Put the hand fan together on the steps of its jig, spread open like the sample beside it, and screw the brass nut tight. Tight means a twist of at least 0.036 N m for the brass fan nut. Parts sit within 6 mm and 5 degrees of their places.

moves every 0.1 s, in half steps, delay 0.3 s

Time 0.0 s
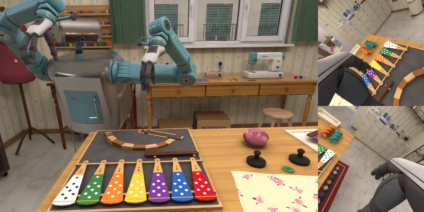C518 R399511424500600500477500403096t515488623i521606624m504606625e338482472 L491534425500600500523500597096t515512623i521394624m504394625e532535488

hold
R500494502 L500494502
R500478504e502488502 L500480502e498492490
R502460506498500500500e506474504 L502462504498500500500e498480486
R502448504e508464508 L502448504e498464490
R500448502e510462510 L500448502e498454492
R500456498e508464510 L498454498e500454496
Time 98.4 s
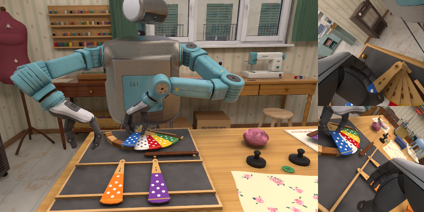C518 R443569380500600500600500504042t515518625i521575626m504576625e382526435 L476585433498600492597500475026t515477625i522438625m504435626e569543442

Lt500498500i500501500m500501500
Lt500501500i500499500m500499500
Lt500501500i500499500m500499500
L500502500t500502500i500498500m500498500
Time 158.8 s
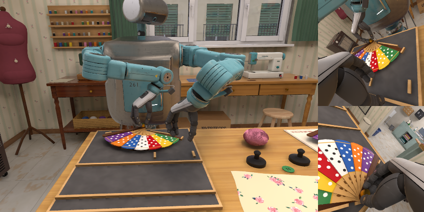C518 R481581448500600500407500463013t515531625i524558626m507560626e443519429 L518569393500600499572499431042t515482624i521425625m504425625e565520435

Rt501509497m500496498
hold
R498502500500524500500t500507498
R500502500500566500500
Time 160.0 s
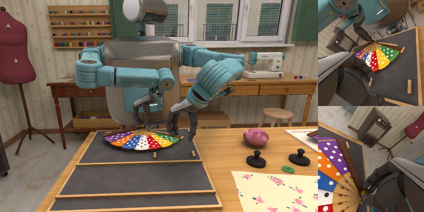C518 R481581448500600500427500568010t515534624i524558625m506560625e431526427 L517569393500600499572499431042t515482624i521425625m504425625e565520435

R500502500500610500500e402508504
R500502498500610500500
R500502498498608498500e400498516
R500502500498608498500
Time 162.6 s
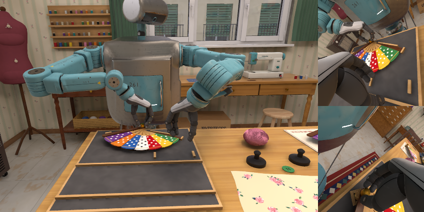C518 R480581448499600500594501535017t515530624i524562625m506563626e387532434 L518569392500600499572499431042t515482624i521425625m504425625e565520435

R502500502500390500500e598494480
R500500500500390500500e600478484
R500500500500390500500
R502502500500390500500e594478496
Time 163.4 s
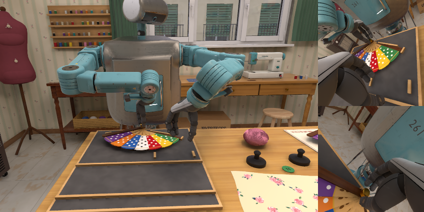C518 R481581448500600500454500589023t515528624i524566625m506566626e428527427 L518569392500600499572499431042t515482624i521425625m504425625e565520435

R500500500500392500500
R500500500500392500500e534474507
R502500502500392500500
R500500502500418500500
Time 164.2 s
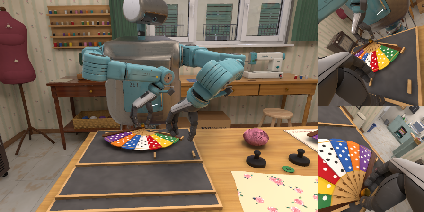C518 R480581448500600500407500464023t515528624i524566625m506566626e443519429 L518569393500600499572499431042t515482624i521425625m504425625e565520435

Rt500505500i500495500m501494500
hold
Rt500504500i500495500m500494500
Rt500504500i500495500m500499499
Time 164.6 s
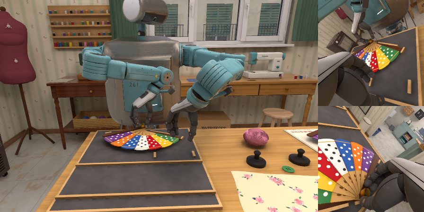C518 R481581448500600500407500463018t515530624i524564625m507563626e443519429 L518569393500600499572499431042t515482624i521425625m504425625e565520435

Rt500499500i500495500
Rt500502500i499499500m499497499
Rt501506498i499498499m499494499
Rt501509498
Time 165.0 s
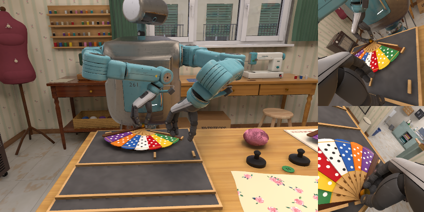C518 R480581448500600500407500463013t515532625i525559626m507561626e443519429 L518569393500600499572499431042t515482624i521425625m504425625e565520435

Ri499496498m500494498
R500502500500510500500
R500502498500548500500i499496499
R500502498500588500500t501509497
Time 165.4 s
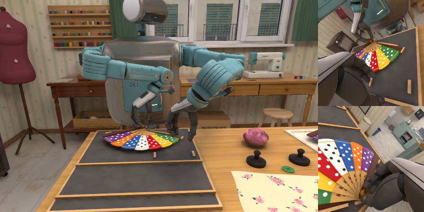C518 R480581448500600500407500463011t515534624i524559626m506560626e443519429 L518569393500600499572499431042t515482624i521425625m504425625e565520435

R500502498500608500500t501510497i499496499m500494498e480522496
R500502498500610500500i499495498m500493497
R500502498500610500500
R500504500500612500500e444518491
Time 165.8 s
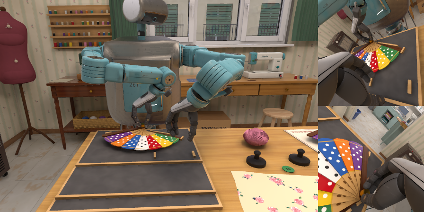C518 R480581448500600500401500515010t515534624i524559625m506559626e440522429 L518569393500600499572499431042t515482624i521425625m504425625e565520435

R500504498500612500500t500510497
R500502498500610500500
R500502498500610500500e412514496
R498502498502612500500
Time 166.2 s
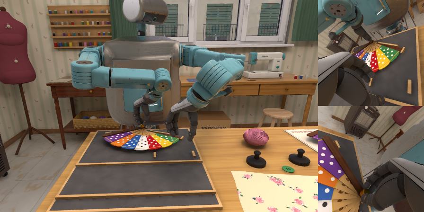C518 R480581448500600499443500582010t515534624i524559625m507559626e429526427 L518569393500600499572499431042t515482624i521425625m504425625e565520435

R498502500502612500500e398506508
R498504500500612500500
R498502500500610500500
R498502500500608498500e410488522
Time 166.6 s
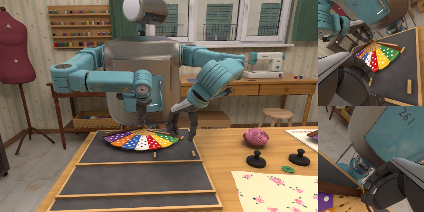C518 R480581448500600500520500598010t515534624i524559625m507559626e409528427 L518569393500600499572499431042t515482624i521425625m504425625e565520435

R500502500500604498500
R500502500500600498500e440494523
R498502502502596498500e453538529
R498502502502596498500e471582535
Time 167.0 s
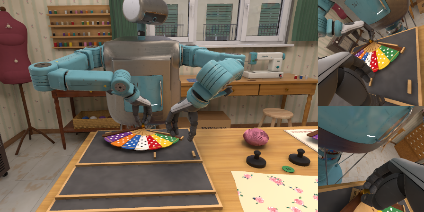C518 R480581448499600499583501555010t515534624i524559625m507559626e391526431 L517569393500600499572499431042t515482624i521425625m504425625e565520435

R500502500500576498500t500507498i500497499m499495498
R500500500500540498500
R500502500500512500500
Rt500506498i499498500m500496499
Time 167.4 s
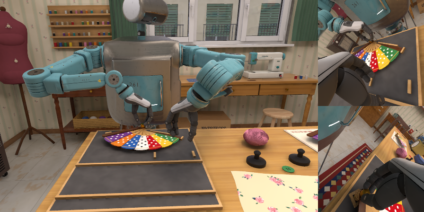C518 R480581448500600500600500494010t515534624i524558625m507559626e385537436 L517569392500600499572499431042t515482624i521425625m504425625e565520435

hold
R500500500t500503499i500499500m500498499
Rt500501500i500500499m500500499
Rt500499500i500501499m500501499
Rt500498500i500502500m500502500
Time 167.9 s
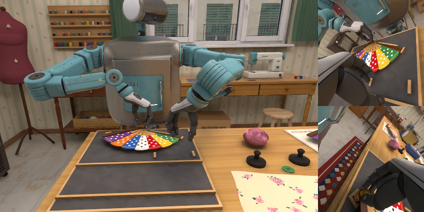C518 R480581448500600500599500489010t515533624i524559625m506559626e385537437 L518569393500600499572499431042t515482624i521425625m504425625e565520435

R498502500500478500500t500498500i500502500m500502500
R498502500500438502500t500497500i500503500m500503500
R500500498500412502500t500496500i500505500m500506500
R502500498500402500500i500506501m500506500
R502500498500400498500t501498500i500504501m500503500
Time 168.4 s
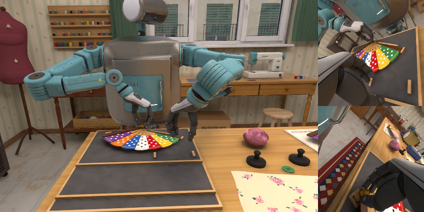C518 R480581448499600500600501501015t514531624i524561625m506562626e385534436 L518569393500600499572499431042t515482624i521425625m504425625e565520435

R500500500502396500500i500501500
R500498500500392500500m500499500
R502498500500390500500m500499500
R502500500500388500500e600490482
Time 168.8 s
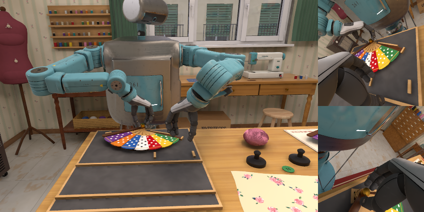C518 R480581447499600500575501566024t515528624i524567626m506567626e396532431 L517569393500600499572499431042t515482624i521425625m504425625e565520435

R502500500500388500500e602476486
R500500500500390500500
R500502500498392500500e590474498
R502502502498392500500e584468502
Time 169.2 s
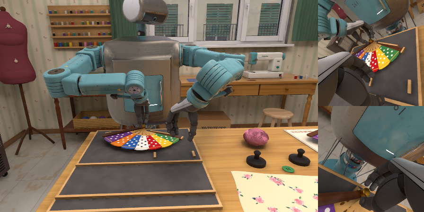C518 R480581447500600500514500599024t515528624i524566625m506566626e411532427 L518569392500600499572499431042t515482624i521425625m504425625e565520435

R502500500498390502500
R500500500500390500500
R500500502500392500500e548480511
R500500502500392500500
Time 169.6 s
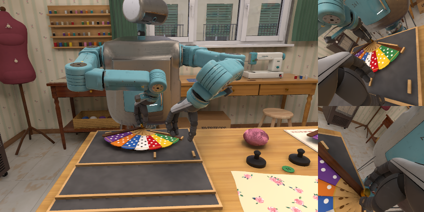C518 R481581447500600500430500572023t515528624i524566625m506566626e434525427 L518569392500600499572499431042t515482624i521425625m504425625e565520435

R502500502500392500500e530470507
R500500502500402500500
R500500500500440500500
hold
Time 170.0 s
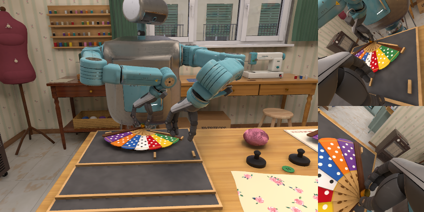C518 R481581448500600500400500499023t515528624i524566625m506566626e442521429 L518569393500600499572499431042t515482624i521425625m504425625e565520435

R500500500500498500500
hold
Rt500503500i500498500m500496500
Rt500505500i500496500m500495500
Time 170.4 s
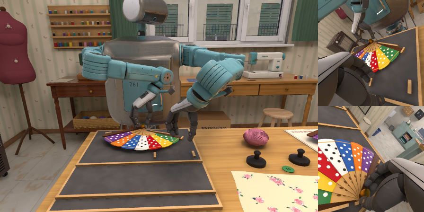C518 R481581448500600500407500463023t515528624i524566625m506566626e443518429 L518569392500600499572499431042t515482624i521425625m504425625e565520435

Rm500494500
Rt500504500i500496500m500494500
Rt500504500i500496500m500494500
Rt500499500i500496500m500500499
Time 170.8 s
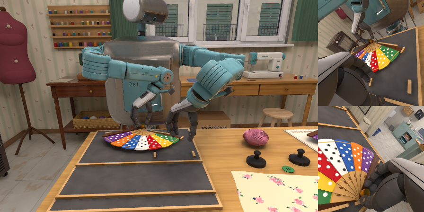C518 R480581448500600500407500463016t515531624i524563625m506562626e443518429 L518569392500600499572499431042t515482624i521425625m504425625e565520435

Ri500496500
Rt500501500i500499500m500498499
Rt500506499m500495499
Rt500510498i499498499m500493499
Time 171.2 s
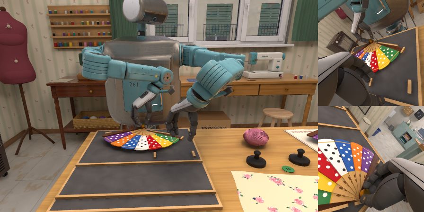C518 R480581448500600500407500463014t515531625i524559625m506560625e443518429 L518569392500600499572499431042t515482624i521425625m504425625e565520435

Ri499497499
Ri499496499m499494498
R500504500500510500500t501509497m499493497
R500504500500548500500t501510497i499496499
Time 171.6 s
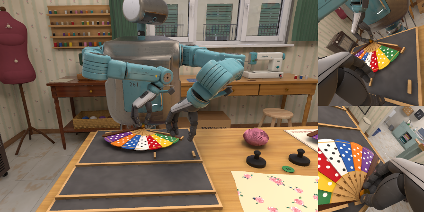C518 R480581448500600500407500463011t515533625i524559625m507559626e443518429 L518569393500600499572499431042t515482624i521425625m504425625e565520435

R500504498500588500500i499496498
R500504498500608500500t500508498
R500504498500612500500t500506498i500498499m500495498e466522493
R500504498500610500500
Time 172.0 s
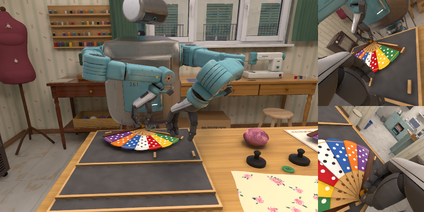C518 R480581448500600500400500495010t516534624i524558625m506558626e442521429 L518569393500600499572499431042t515482624i521425625m504425625e565520435

R500502498500610500500
R500504498500612500500e430516489
R500504498500612500500
R500502498500612500500
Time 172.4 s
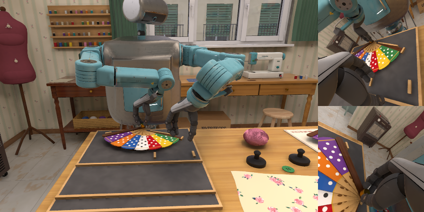C518 R480581448500600500421500561010t515533624i524558625m506559626e436524428 L518569393500600499572499431042t515482624i521425625m504425625e565520435

R498502498500612500500e402510502
R498502498500610500500
R498502498500610498500
R500504500500612498500e400496520
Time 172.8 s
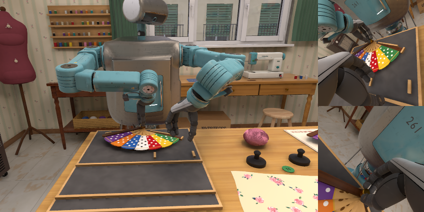C518 R480581448499600500490500599010t515533624i524559625m506559626e420528426 L518569393500600499572499431042t515482624i521425625m504425625e565520435

R498502500500610500500t500508498i499497499m500494497
R498502500500604500500
R498502502502598498500t500510497i499496499m500493497
R498502502502596498500e453536529
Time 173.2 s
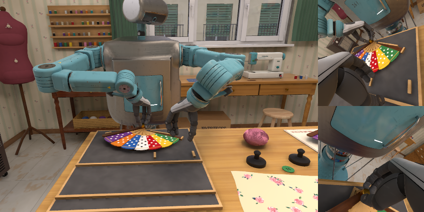C518 R480581447499600499572501570010t515533624i524558625m506558626e395527430 L517569393500600499572499431042t515482624i521425625m504425625e565520435

R500502502500596498500e469586535
R500502500500578498500
R498502498500540498500t500506499i499499500m499494498
R498502500500512500500
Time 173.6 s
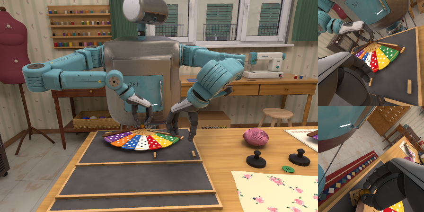C518 R480581448499600500600501507009t515534624i524558625m507558625e385534435 L518569393500600499572499431042t515482624i521425625m504425625e565520435

R500502500
hold
Rt500503499i500499500m500497499
R498500500t500501500i501500500m500501500
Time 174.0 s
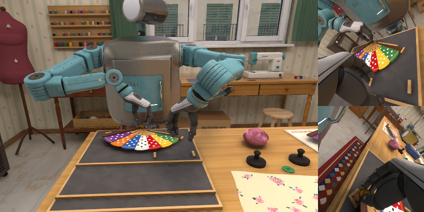C518 R480581448500600500599500489010t515533624i523559625m506558626e385537437 L518569393500600499572499431042t515482624i521425625m504425625e565520435

Rt500499500i500501500
Rt500498500i500502500m500502500
R500502502500478500500t500497500i499503500m500502500
R500504502500438500500t500497500i500503500m500503500
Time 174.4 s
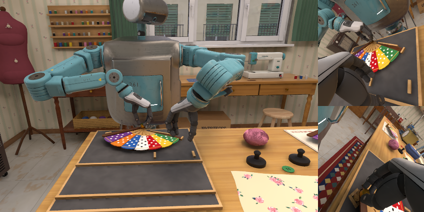C518 R480581448500600500599500489011t515533625i524559626m506559626e385537437 L518569393500600499572499431042t515482624i521425625m504425625e565520435

R500502498500412500500t500496500i500505500m500507500
R502500498500402500500m500507499
R502498498500400500500m500504500
R500500500500396500500m501500500
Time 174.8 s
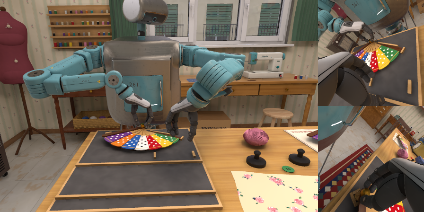C518 R480581448499600500597501526019t515529625i524563626m506563626e386533435 L517569392500600499572499431042t515482624i521425625m504425625e565520435

R500500500500392500500
R502500500500388500500m500499500
R502500500500388500500e602490480
R502500502500390500500e600474486
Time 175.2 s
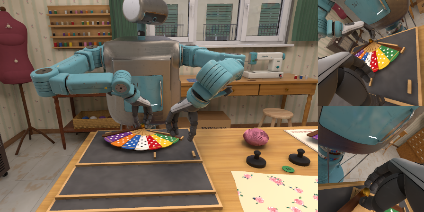C518 R480581447500600500552500585024t515527625i524566626m507567626e400533429 L517569392500600499572499431042t515482624i521425625m504425625e565520435

R500500500500392502500
R500500500498390500500e592474500
R502500500498390500500e584470502
R502500500498392500500
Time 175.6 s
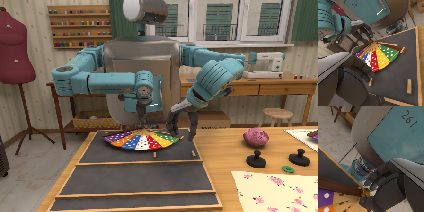C518 R480581448500600500483500599024t515527625i524566626m506566626e416530427 L518569392500600499572499431042t515482624i521425625m504425625e565520435

R500500502500392500500e562480509
R500500502500390500500
R500500500500390500500
R502500502500392500500e528474507
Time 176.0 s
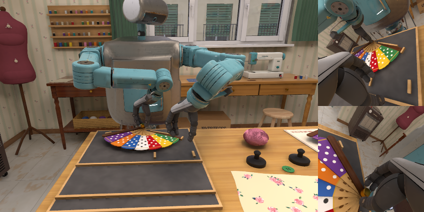C518 R480581448500600500412500547024t515527625i524566626m506566626e436524428 L518569392500600499572499431042t515482624i521425625m504425625e565520435

R500500502500402500500
R500500502500440500500
hold
hold
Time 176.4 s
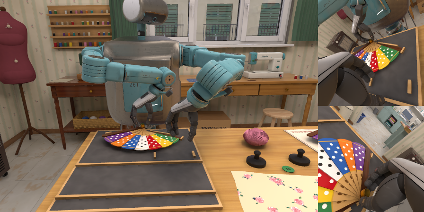C518 R481581448500600500402500479024t515527625i524566626m506566626e442521429 L518569392500600499572499431042t515482624i521425625m504425625e565520435

hold
R500500500t500504500i500496500m500496500
Rt500506500i500494500m500494500
Ri500494500m500494500
Rt500505500i500494500m500494500
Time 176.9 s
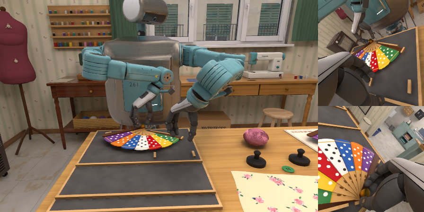C518 R481581448500600500407500463024t515527625i524566626m506566626e443519429 L518569393500600499572499431042t515482624i521425625m504425625e565520435

Ri500494500m500499500
Rt500503499i500498499m500498499
Rt501507497i499497498m500496497
Rt501510497i499496498m500494498
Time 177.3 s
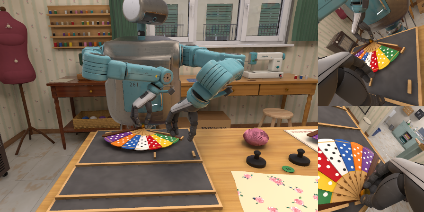C518 R480581448500600500407500463013t515532625i524560626m506560626e443519429 L517569393500600499572499431042t515482624i521425625m504425625e565520435

Rt501508498i499497499m500496498
R500502500
R500504500500510500500t500506498
R500504500500548500500
